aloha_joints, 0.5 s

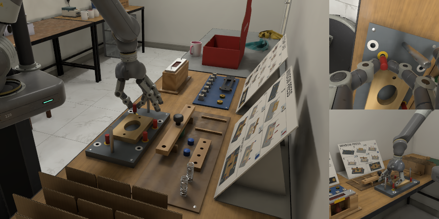R joints -54 20 11 127 -21 34 35, 259 386 874, 6 5 -100, 85 52 8, 10, tips 0 -18 175, 30 96 176, 0 15 178, -30 94 177. Torso joints 720. Base. Camera 960 -312 1364, -55 69 -46, 78 63 2
[-0.937, 0.346, 0.200, 2.223, -0.367, 0.601, 0.606, 0.07, 0.000, -0.018, 0.175, 0.030, 0.096, 0.176, 0.000, 0.015, 0.178, -0.030, 0.094, 0.177, 0.720, 0.000, 0.000, 0.000]

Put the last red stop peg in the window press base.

[-0.948, 0.376, 0.189, 2.226, -0.374, 0.563, 0.633, 0.00, 0.000, -0.010, 0.172, 0.030, 0.096, 0.176, 0.000, 0.002, 0.173, -0.030, 0.094, 0.177, 0.720, 0.000, 0.000, 0.000]
